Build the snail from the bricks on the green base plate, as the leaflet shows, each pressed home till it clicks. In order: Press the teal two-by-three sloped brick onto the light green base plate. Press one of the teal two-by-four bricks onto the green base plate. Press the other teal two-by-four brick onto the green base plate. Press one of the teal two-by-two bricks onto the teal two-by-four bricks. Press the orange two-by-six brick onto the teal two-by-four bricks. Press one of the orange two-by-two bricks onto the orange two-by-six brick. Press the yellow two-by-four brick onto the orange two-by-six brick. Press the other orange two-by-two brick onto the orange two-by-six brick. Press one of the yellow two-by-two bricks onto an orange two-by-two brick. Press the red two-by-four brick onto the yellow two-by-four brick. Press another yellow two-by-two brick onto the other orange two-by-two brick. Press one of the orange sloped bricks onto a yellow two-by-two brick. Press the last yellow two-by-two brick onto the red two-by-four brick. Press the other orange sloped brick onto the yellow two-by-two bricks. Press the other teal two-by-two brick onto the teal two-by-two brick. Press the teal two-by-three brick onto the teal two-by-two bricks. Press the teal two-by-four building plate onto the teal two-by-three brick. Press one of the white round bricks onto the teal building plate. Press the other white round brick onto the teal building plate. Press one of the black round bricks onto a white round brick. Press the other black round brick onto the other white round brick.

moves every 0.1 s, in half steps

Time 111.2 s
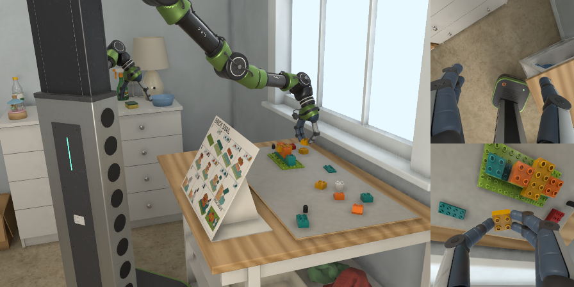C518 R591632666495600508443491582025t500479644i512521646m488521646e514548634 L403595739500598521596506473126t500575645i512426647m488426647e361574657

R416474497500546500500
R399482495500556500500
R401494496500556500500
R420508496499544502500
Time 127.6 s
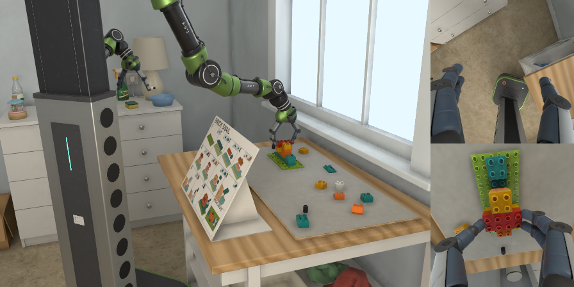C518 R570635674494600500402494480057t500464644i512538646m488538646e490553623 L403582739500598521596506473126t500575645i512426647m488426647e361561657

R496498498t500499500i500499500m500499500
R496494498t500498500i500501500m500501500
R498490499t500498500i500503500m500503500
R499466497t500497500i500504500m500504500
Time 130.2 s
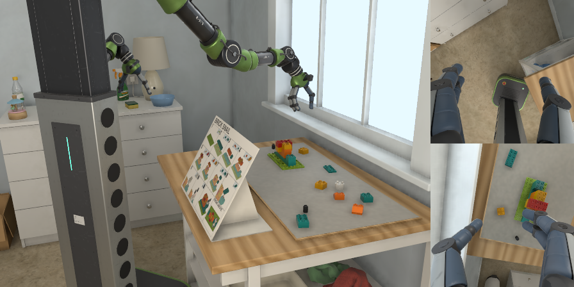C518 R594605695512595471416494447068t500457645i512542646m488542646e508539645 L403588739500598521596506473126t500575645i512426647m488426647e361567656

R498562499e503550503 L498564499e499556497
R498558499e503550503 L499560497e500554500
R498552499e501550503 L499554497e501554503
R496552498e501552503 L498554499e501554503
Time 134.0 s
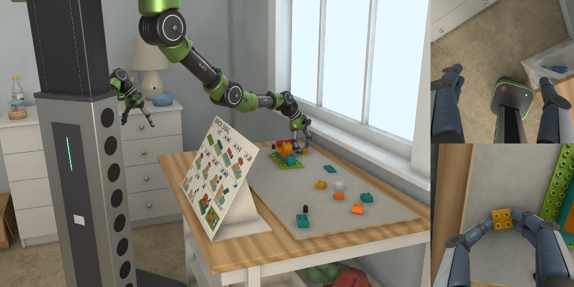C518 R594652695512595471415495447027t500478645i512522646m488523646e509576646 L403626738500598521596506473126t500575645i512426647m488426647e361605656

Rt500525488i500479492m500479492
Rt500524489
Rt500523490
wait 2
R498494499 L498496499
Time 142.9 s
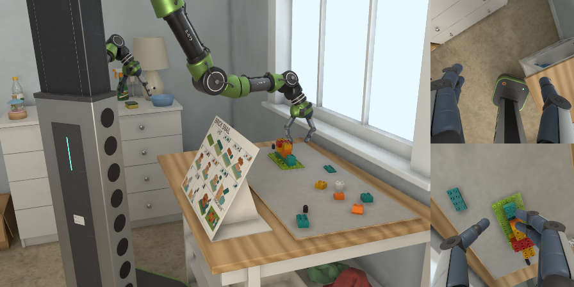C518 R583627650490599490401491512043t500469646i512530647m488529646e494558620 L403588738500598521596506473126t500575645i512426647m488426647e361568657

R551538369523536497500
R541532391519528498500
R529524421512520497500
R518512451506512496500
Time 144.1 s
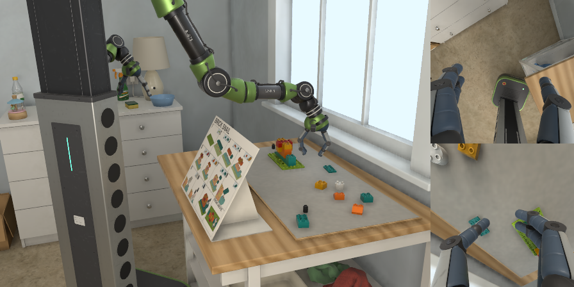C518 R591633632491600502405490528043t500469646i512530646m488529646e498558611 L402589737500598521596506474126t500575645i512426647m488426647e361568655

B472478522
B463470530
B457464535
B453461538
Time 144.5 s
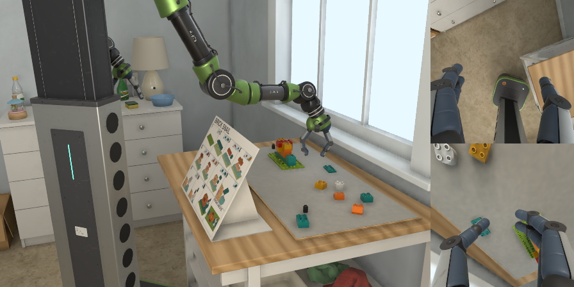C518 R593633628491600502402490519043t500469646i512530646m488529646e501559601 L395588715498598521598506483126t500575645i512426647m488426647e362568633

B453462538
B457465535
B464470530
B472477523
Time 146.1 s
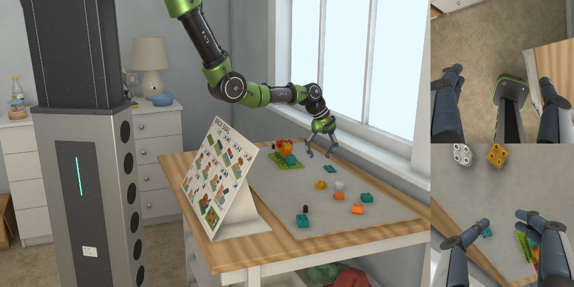C518 R596633623491600501401490508043t500469646i512530646m488529646e509558586 L389588690495598520600506494126t500575645i512426647m488426647e366568600

R514504403505514498500
R520508366508518497500 L498498495
R524508342509522495500
R523510330509522495500
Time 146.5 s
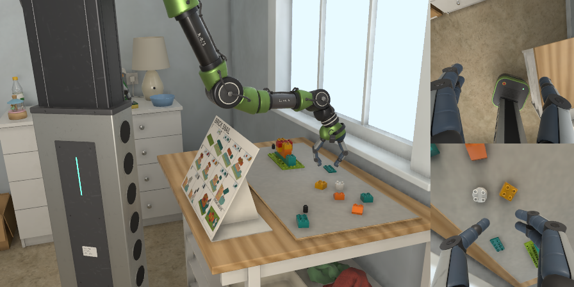C518 R600635602492600506402491518043t500469646i512530646m488529646e506561578 L390588689495598521600506494126t500575645i512426647m488426647e366568600

R525508329509524495500
R524510328507524494500
R525508329508524493500
R524512328508524493500
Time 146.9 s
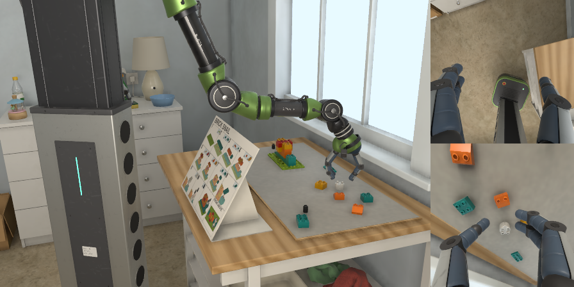C518 R604636577496599512405493530043t500469646i512530646m488529646e505562569 L390588689495598521600506494126t500575645i512426647m488426647e366568600

R522514336507522494500
R521518353505520494500
R516520388502516495500
R508522425502510496500
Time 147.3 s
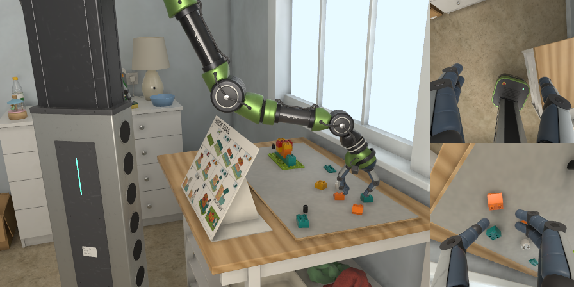C518 R608640552501599516409494540043t500469646i512530646m488529646e509560562 L390588689495598521600506494126t500575645i512426647m488426647e366568600

R503520460501506498500
R499520482
hold
R499506497
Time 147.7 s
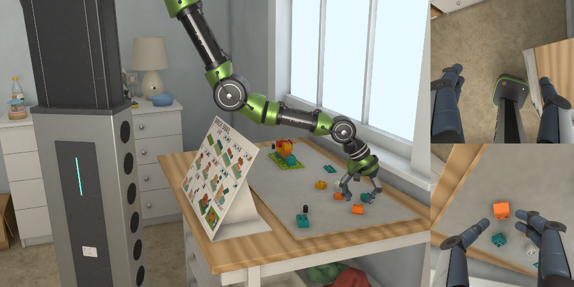C518 R609643547502599516410494543043t500469646i512530646m488529646e512559560 L390588689495598521600506494126t500575645i512426647m488426647e366568601

hold
hold
hold
R494520504
R492540507
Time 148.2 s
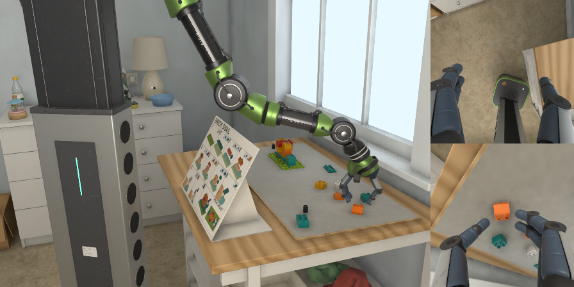C518 R609645548502599516410494543043t500469646i512530646m488529646e512559560 L390588689495598521600506494126t500575645i512426647m488426647e366568601

R493548506
R497538503t500504500i500496500m500497500
R498522499t500505500i500490500m500491500
R498510499t500505500i500494501m500496501
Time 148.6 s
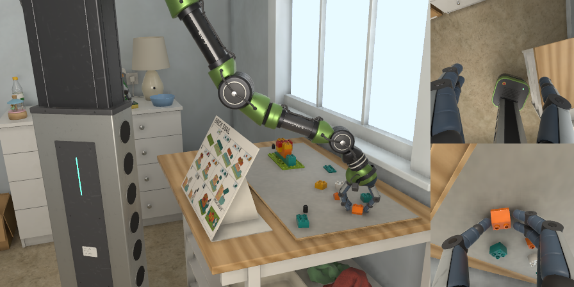C518 R609652548501599516410494543034t500473646i512525647m488525646e515557559 L390588689495598521600506494126t500575645i512426647m488426647e366568601

Rt500505500i500495500m500496500
Rt500501500i500499500m500500501
Rt500508497i500493498m500493498
R498496499t500517494i500486496m500486496
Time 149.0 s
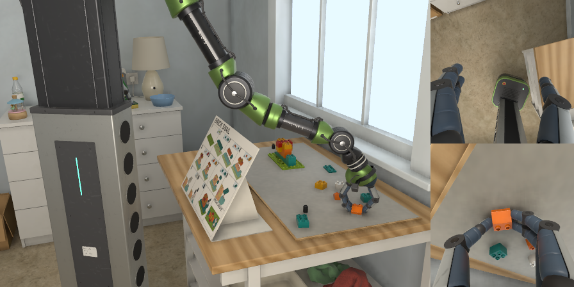C518 R608652548502599516410495543028t500477645i512522646m488522646e515557559 L389588689495598521600506494126t500575645i512426647m488426647e366568600

R498488499t500524490i500480493m500481493
R499476502
R498466514501498498500t500521491
R499460535501496498500t500520492i500482494m500483494
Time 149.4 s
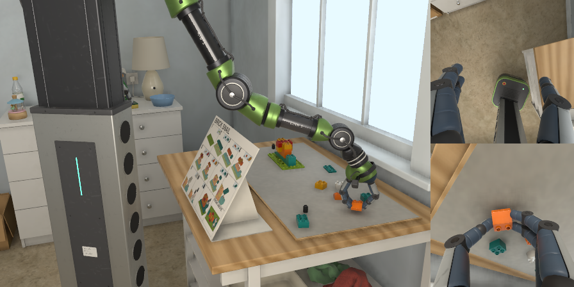C518 R609648550502599516410495542026t500479644i512521646m488522646e514558560 L390588689495598521600506494126t500575645i512426647m488426647e366568601

R501448571501490498500
R500440606500484500500
R489444634500480500500
R476454649500478500500t500519493
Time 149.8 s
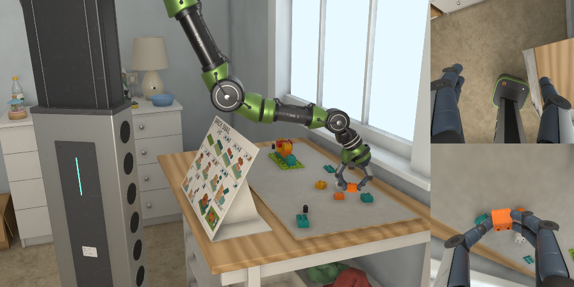C518 R608640567501599516406495534026t500479644i512521646m488522646e508561565 L390588689495598521600506494126t500575645i512426647m488426647e366568600

R462464654500476500500i500483494
R453468655502474501500
R450470653502474501500
R449472655502476501500
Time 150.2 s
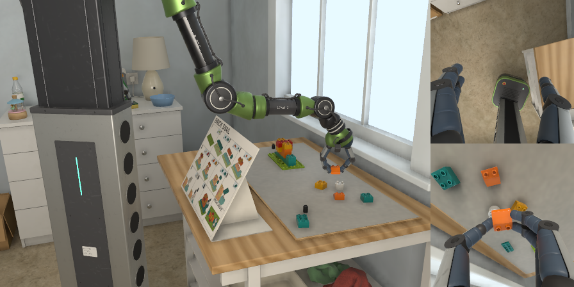C518 R601634593499599516402495520026t500479644i512521646m488521646e501563571 L390588689495598521600506494126t500575645i512426647m488426647e366568600

R449472655502476501500
R449472655502476501500
R449470655502474501500
R445472653502474501500
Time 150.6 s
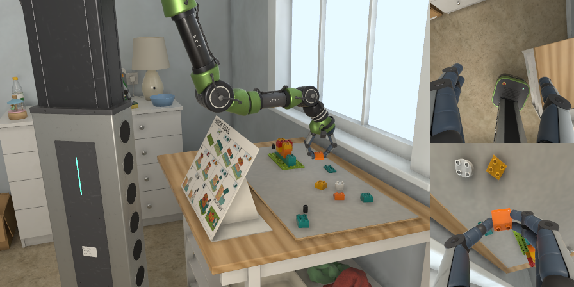C518 R592630619496599515400495506026t500479644i512521646m488521646e498564577 L390588689495598521600506494126t500575645i512426647m488426647e366568600

R442470651502474501500
R436470649502476501500
R433470647502476501500
R430474644500476500500
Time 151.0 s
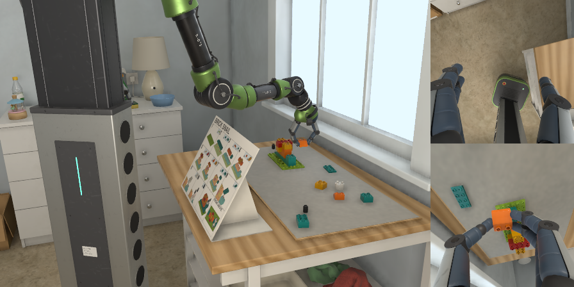C518 R582625645494599515400495492026t500479644i512521646m488521646e498563584 L389588689495598521600506494126t500575645i512426647m488426647e366568600

R434486635502476501500
R440502618502480501500
R454514587502484501500
R467520558
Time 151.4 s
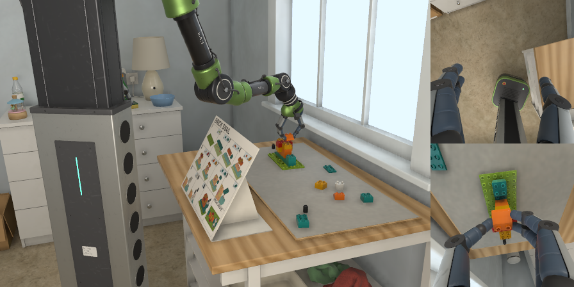C518 R572626664492599514402495481026t500479644i512521646m488521646e498561591 L389588690495598521600506494126t500575645i512426647m488426647e366568600

R482520529
R492516512
R497510501
hold
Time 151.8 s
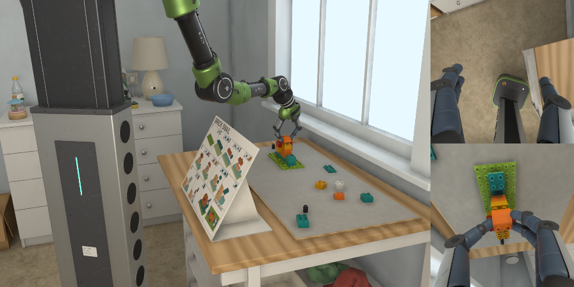C518 R571629666492599514402495480026t500479644i512521646m488521646e499560593 L389588689495598521600506494126t500575645i512426647m488426647e366568600

R499500497
hold
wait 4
R501502498499500502500
R503504497498502504500
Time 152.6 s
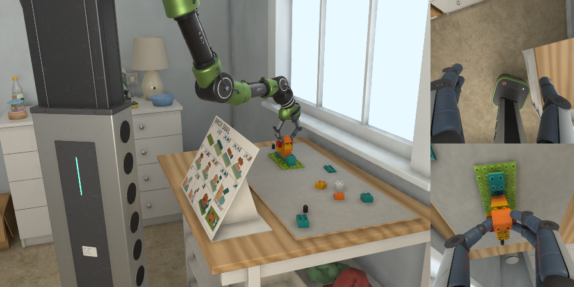C518 R571629666491599514402494480026t500479644i512521646m488521646e499560593 L389588689495598521600506494126t500575645i512426647m488426647e366568600

R503506497
R502506496
R499504497
R498502499
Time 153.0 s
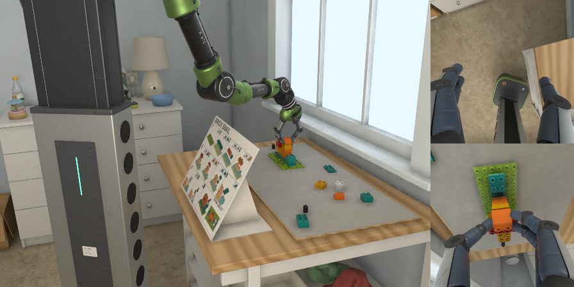C518 R572630666490599514402493481026t500479644i512521646m488521646e500559594 L389588689495598521600506494126t500575645i512426647m488426647e366568600

hold
R496502500
R496506498
R496510498
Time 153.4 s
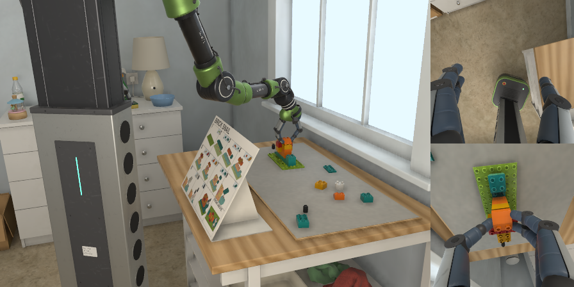C518 R572631666490599514402493481026t500479644i512521646m488521646e500559594 L389588689495598521600506494126t500575645i512426647m488426647e366568600

R495516496t500518493i500482493
R494520495
R494520493
Rt500521492i500482493m500483494
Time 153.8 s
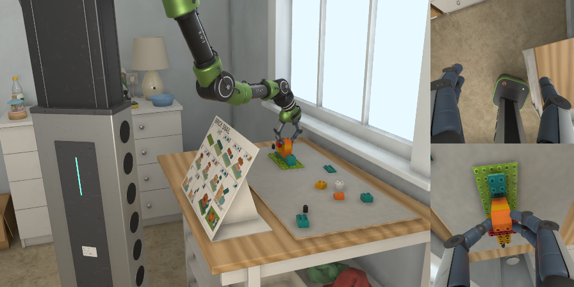C518 R571632666491599514402494481025t500478644i512520646m488521646e500559594 L389588689495598521600506494126t500575645i512426647m488426647e366568600

Rt500522492i500481493m500482494
Rt500523492i500480493
Rt500523491
Rm500481493
R495510496t500512496i500490497m500490497
R498500499t500500501i500499500m500499500
R500496500t500499500i500501500m500501500
R500494500t500498500i500503500m500503500
R500480500t500497500i500504500m500504500
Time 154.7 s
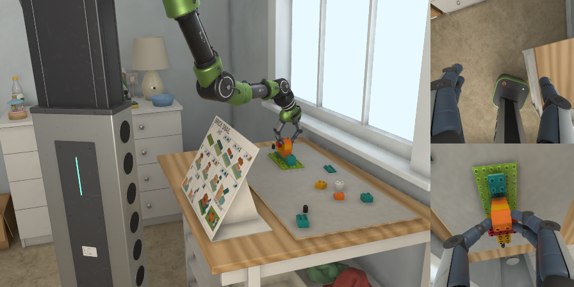C518 R572632666490599514402493481030t500476645i512523646m488523646e500559594 L389588689495598521600506494126t500575645i512426647m488426647e366568600

R498454499t500497500
R501438489500504500500t500496500i500505500m500504500
R505440476500508500500t500496500m500504500
R513458442497522501500t500497501i500504501m500504501
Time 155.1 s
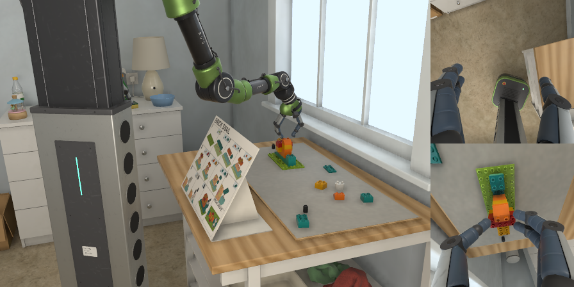C518 R572624665491599514402493482039t500471645i512527646m488527646e499560593 L389588689495598521600506494126t500575645i512426647m488426647e366568600

R524480405495536502500
R535502371491550500500
R541524354490558502500t500499500
R542536346490562502500
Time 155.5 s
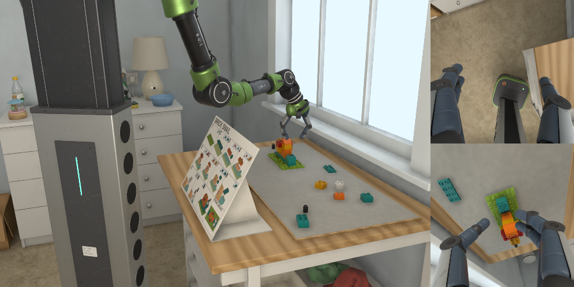C518 R577623647493599512401492507043t500469645i512530647m488530647e497563586 L389588689495598521600506494126t500575645i512426647m488426647e366568600

R543544344489562504500
R543546344489562504500
R543546344489562506500
R540548351489558506500
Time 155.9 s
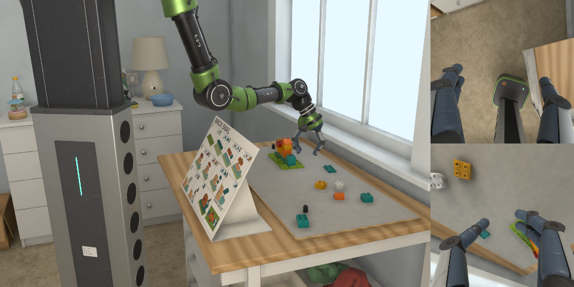C518 R584629624494599510408491538044t500469645i512530647m488530647e497563581 L389588689495598521600506494126t500575645i512426647m488426647e366568600

R537550361491554505500
R530548386494544504500
R520538417495532502500
R512530450495520502500
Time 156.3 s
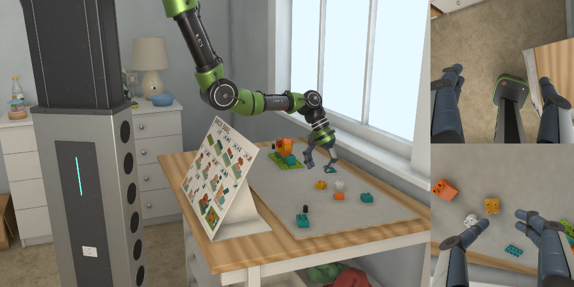C518 R591638601493600507425490566044t500469645i512530647m488530647e502562578 L390588689495598521600506494126t500575645i512426647m488426647e366568600

R505524476
R500518491
hold
R498502499
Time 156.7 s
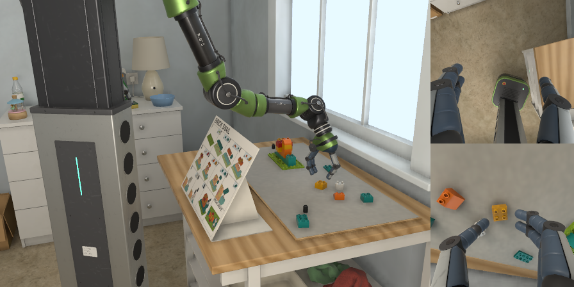C518 R591642598493600506428491569044t500469645i512530647m488530647e504562578 L390588689495598521600506494126t500575645i512426647m488426647e366568600

hold
hold
R498520499503500499500
R497542501503502499500
R498548499
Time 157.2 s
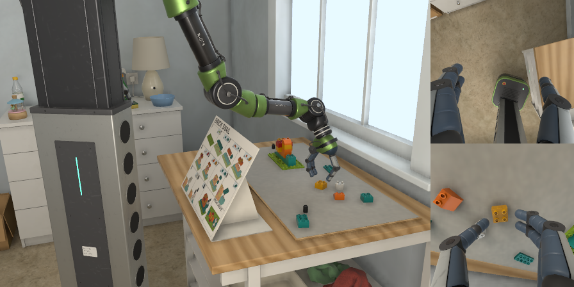C518 R591645598493600507428491569044t500469645i512530647m488530647e505561578 L389588689495598521600506494126t500575645i512426647m488426647e366568600

R498540499t500504500i500495500m500495500
R498524499t500512500i500488500m500488500
Rt500503500i500499500m500499500
Rt500509498i500492498m500492498
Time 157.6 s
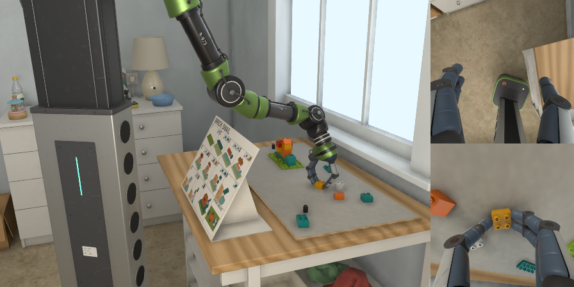C518 R592651598493600507429490570030t500476646i512523647m488523647e508560579 L390588689495598521600506494126t500575645i512426647m488426647e366568600

Rt500520492i500483494m500483494
Rt500532485i500473490m500473490
Rt500532483i500474489m500474489
R498488499t500531484
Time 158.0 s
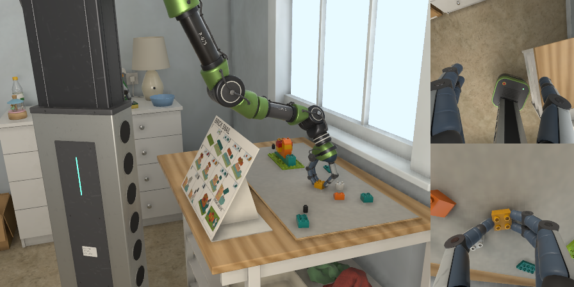C518 R591651598493600507429490570025t500479644i512521646m488521646e507560579 L390588689495598521600506494126t500575645i512426647m488426647e366568600

R497474501t500530485
R494464513500494500500i500474489
R488458532500488500500
R479446565500476500500
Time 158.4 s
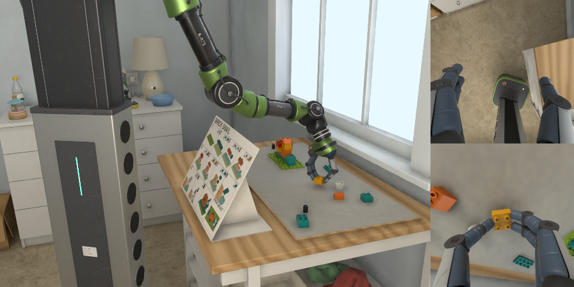C518 R591646600493600507427491567025t500479644i512521646m488521646e505561579 L390588689495598521600506494126t500575645i512426647m488426647e366568600

R470434599500464500500
R465428625500454500500
R459428637500450500500
R457430641500448500500
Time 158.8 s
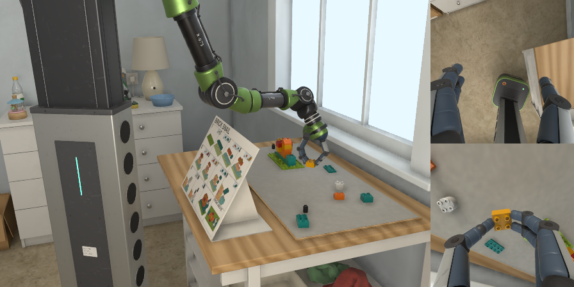C518 R586635618492600504413491549025t500479644i512521646m488521646e501562583 L389588689495598521600506494126t500575645i512426647m488426647e366568600

R457430643502448501500
R458430644502446501500
R458430644502446501500
R458436646502446501500
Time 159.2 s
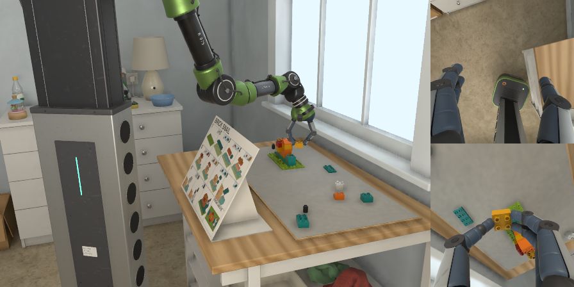C518 R579624643491600502402491520025t500479644i512521646m488521646e500561590 L389588689495598521600506494126t500575645i512426647m488426647e366568600

R458448646502448501500
R459476637502450501500
R464504622500454500500
R473522589500466500500
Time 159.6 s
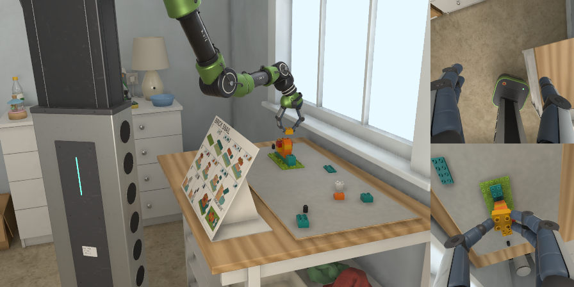C518 R572619666491600499401491491025t500479644i512521646m488521646e502556600 L389588689495598521600506494126t500575645i512426647m488426647e366568600

R482528558502478501500
R490526526
R495520511
R497512501
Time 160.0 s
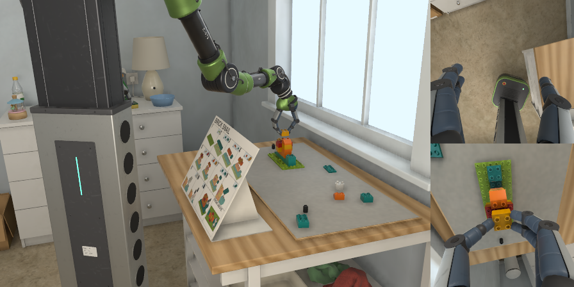C518 R570623673490600498402490481025t500479644i512521646m488521646e504554605 L389588689495598521600506494126t500575645i512426647m488426647e366568600

hold
hold
hold
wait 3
R500500500
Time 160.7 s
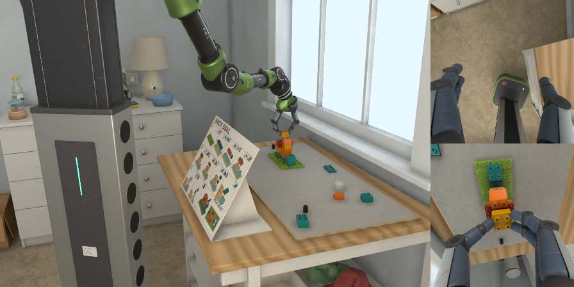C518 R570624674490600499402490481025t500479644i512521646m488521646e504554605 L389588689495598521600506494126t500575645i512426647m488426647e366568600

R499504502
R501512503
R499518502
R499520497
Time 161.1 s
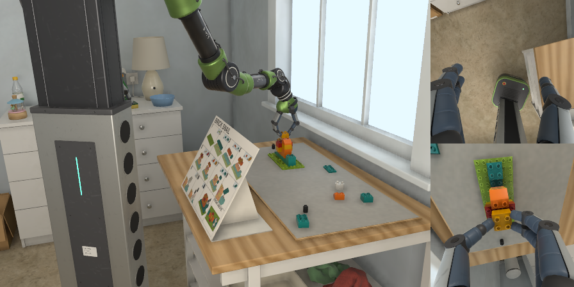C518 R570626674490600499402490481025t500479644i512521646m488521646e504553606 L389588689495598521600506494126t500575645i512426647m488426647e366568600

R498520495
R499514493
R500510496
R499504497
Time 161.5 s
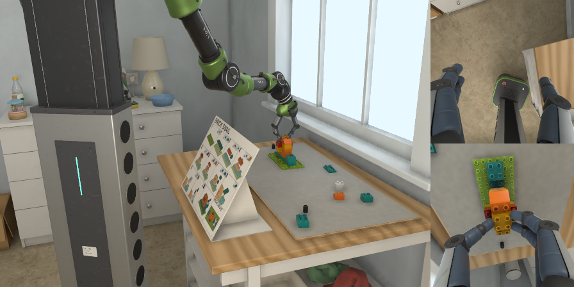C518 R570629674490600499402490481025t500479644i512521646m488521646e505553606 L389588689495598521600506494126t500575645i512426647m488426647e366568600

R498502499
hold
R496502498
R496506498
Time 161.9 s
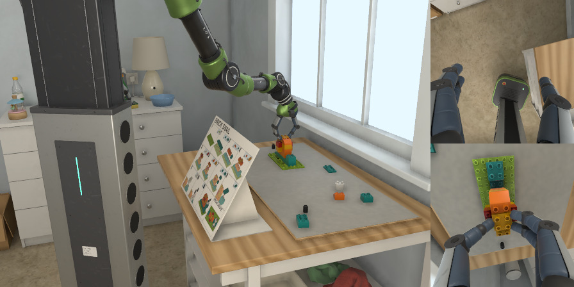C518 R570629674491600499402490481025t500479644i512521646m488521646e505553606 L389588689495598521600506494126t500575645i512426647m488426647e366568600

R497512497
R495516496
R494520495
hold
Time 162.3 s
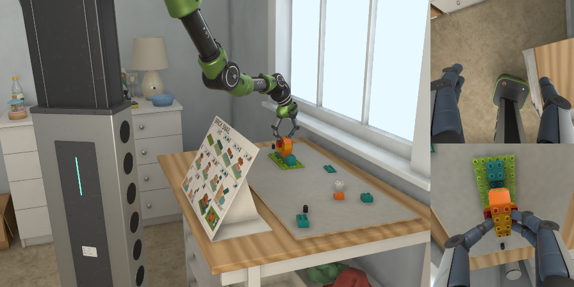C518 R570630674491600499402491481025t500479644i512521646m488521646e505553606 L389588689495598521600506494126t500575645i512426647m488426647e366568600

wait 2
R497506497t500515495i500486496m500486496
R498500499t500501500i500499500m500499500
R498498499t500499500i500501500m500501500
R498492499t500498500i500503500m500503500
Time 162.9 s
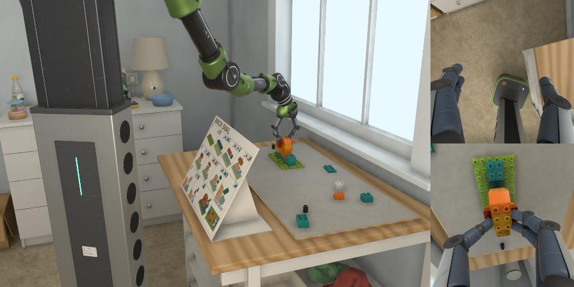C518 R570630674491600499402491481028t500477644i512522646m488523646e505553606 L389588689495598521600506494126t500575645i512426647m488426647e366568600

R499470497t500497500i500503500m500503500
R500446496t500501500i500499500m500500499
R503438479498500499500t500496500i500505500m500505500
R510446458498502499500t500495501i500505500
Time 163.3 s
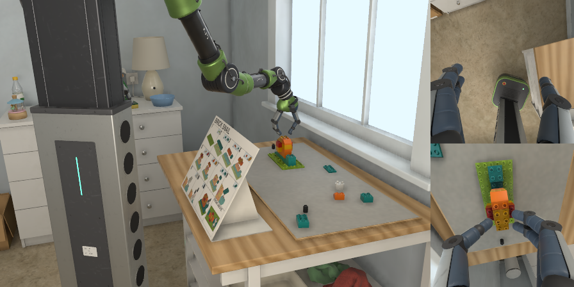C518 R571623672491600498402491481035t500474644i512526646m488526646e504554604 L389588689495598521600506494126t500575645i512426647m488426647e366568600

R522464418496506498500i500505500m500505501
R535482380495510498500t500497501
R543502353493512497500
R546520341492512498500t500498500i500501500
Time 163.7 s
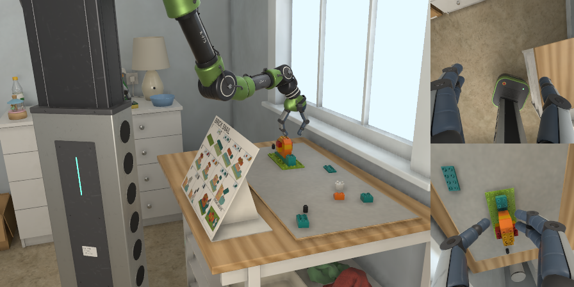C518 R577620653492600496401492487042t500470645i512529646m488529647e501559595 L389588689495598521600506494126t500575645i512426647m488426647e366568600

R548530337492512498500
R548536337493514497500t500499500
R547536339491514496500
R547536339491514496500
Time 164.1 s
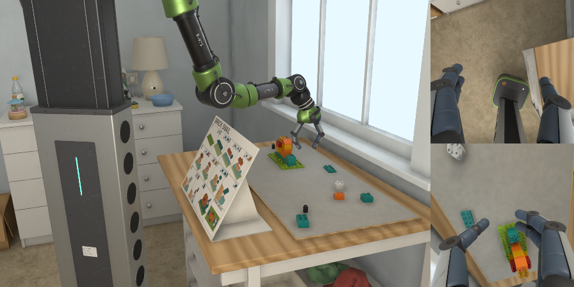C518 R584626629493599493401492494044t500469645i512530646m488530647e499562584 L389588689495598521600506494126t500575645i512426647m488426647e366568600

R547536339491512496500
R548536337493512497500
R546536336493512497500
R545536340492514498500
